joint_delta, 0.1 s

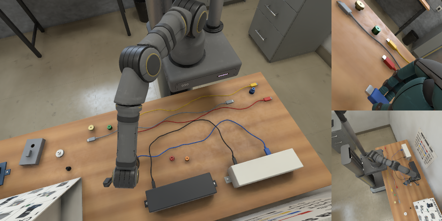R joints 48 76 19 59 140 -83 -18, 358 -320 49, 0 0 -100, -100 2 0, 12, tips 12 28 104, 17 52 105, 3 53 105. Torso joints 585. Base. Camera 591 -180 769, -49 5 -87, 25 96 -8

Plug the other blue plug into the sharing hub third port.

R501423505588456523442488t501517494i500489496m500495497 B500500500
